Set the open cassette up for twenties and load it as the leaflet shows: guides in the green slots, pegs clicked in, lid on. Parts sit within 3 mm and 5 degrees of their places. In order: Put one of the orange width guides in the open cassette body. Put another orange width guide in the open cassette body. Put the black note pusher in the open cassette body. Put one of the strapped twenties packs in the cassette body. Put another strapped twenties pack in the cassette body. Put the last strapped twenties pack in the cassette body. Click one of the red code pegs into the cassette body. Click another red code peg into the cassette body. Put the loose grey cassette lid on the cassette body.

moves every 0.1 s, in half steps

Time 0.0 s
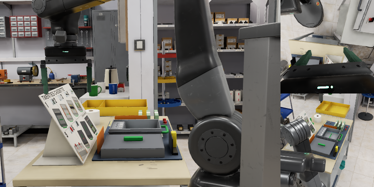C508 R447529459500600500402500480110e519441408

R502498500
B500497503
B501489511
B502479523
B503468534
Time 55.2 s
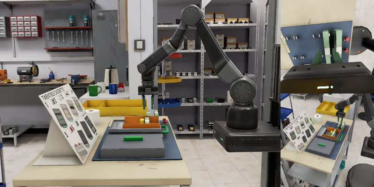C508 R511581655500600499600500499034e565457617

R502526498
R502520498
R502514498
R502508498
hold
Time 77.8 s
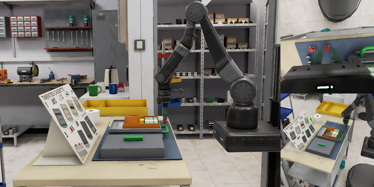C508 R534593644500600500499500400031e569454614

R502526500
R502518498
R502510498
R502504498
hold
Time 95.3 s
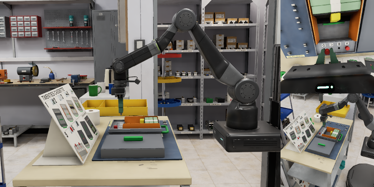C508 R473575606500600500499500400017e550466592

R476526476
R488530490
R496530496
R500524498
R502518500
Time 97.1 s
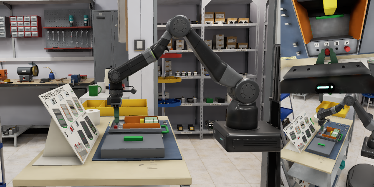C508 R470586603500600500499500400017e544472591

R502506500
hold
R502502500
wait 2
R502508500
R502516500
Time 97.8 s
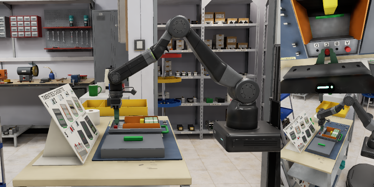C508 R470587603500600500499500400017e543473591

R502518500
R502520500
R502518500
hold
R502506500
R502502500
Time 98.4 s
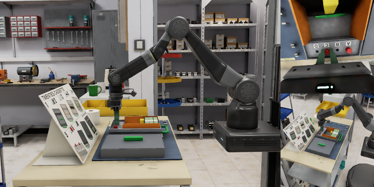C508 R470589603500600500499500400017e543474591

R502498500
R502496500
R502494500
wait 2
R502498500
hold
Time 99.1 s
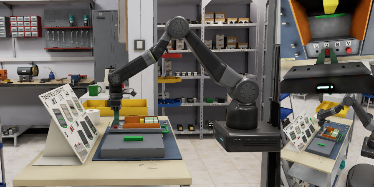C508 R470589603500600500499500400017e543474591

hold
hold
R502498500500500500515
hold
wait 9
R502498502
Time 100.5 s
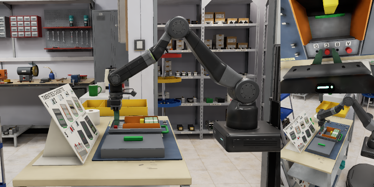C508 R470589603500600500499500400032e543474591

hold
hold
hold
R502494500500500500504
R502486500
R502474498
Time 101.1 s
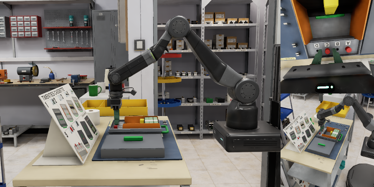C508 R470587603500600500499500400036e543473591

R502462498
R506456490
R512458476
R520468454
R528480432
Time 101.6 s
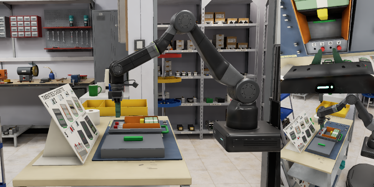C508 R472578598500600500499500400036e549467588

R536488414500498500500
R540496406
R540498402498498500500
R540500402498498500500
R542500402500498500500
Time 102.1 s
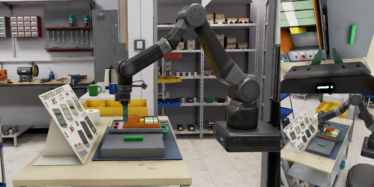C508 R483576569500600500500500400036e557463576

R540504404500498500500
R536510414
R530514426498498500500
R524516446
R518512464
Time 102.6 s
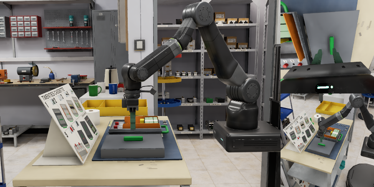C508 R491580549500600500502500400036e561462566

R510506482
R504502494
R502500500
R502500500
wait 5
R502498504
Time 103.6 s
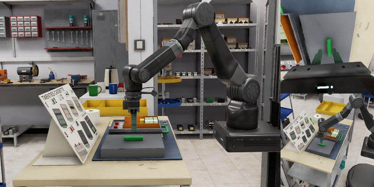C508 R492581547500600500502500400036e562463564

hold
hold
hold
R502498500
R500498498500502500500
R498504494500504500500
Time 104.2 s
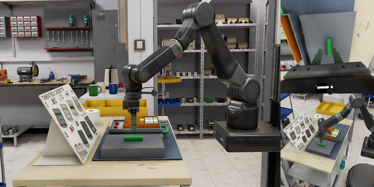C508 R492581547500600500501500400036e562463564

R498512492500504500500
R500520494500504500500
R500526498
R500528500
R502526502
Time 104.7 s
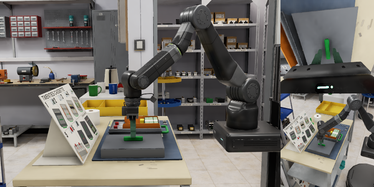C508 R491588546500600500499500400036e558466562

R502520502500500500500
R502514502
R502508502
hold
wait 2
R500500500500500500464
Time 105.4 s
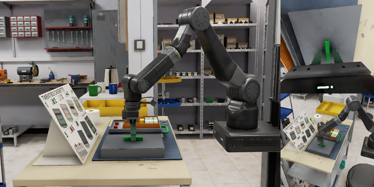C508 R491591546500600500499500400036e557468561

hold
R502498502
hold
hold
hold
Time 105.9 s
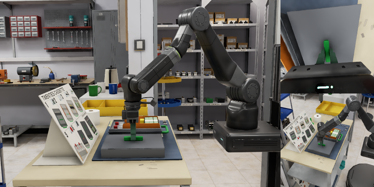C508 R491591546500600500499500400016e556468561

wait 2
R502492502
R502480502
R502456500
R502436500
R502420502
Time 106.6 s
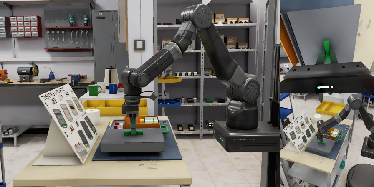C508 R491583545500600500499500400016e560464563

R502418506
R502430516
R502446530
R502468556
R504486582
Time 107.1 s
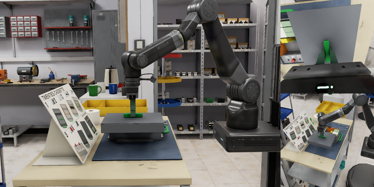C508 R491567552500600500499500400016e567457569

R506494600
R506496606
R506500608
R506506606
R504508600
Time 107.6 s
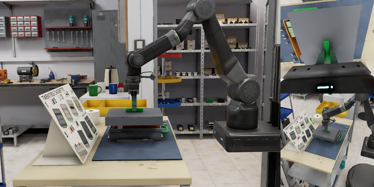C508 R492567581500600500499500400016e568454582

R504506590
R506504572
R504500552
R502498530
R502498512
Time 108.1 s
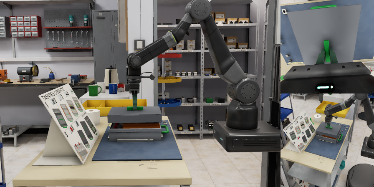C508 R493569598500600500499500400016e566454589

R502498504
hold
hold
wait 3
R502496498
hold
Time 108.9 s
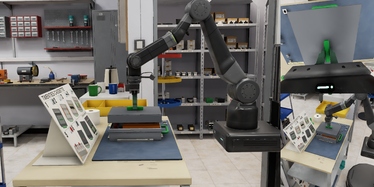C508 R493569599500600500499500400016e566454589

hold
hold
R504500500
R504502500
R502510500
R502516500
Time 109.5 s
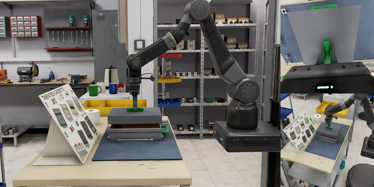C508 R493571598500600500499500400016e566455589

R502522500
R502524500
R502522500
R504520500
R502518500
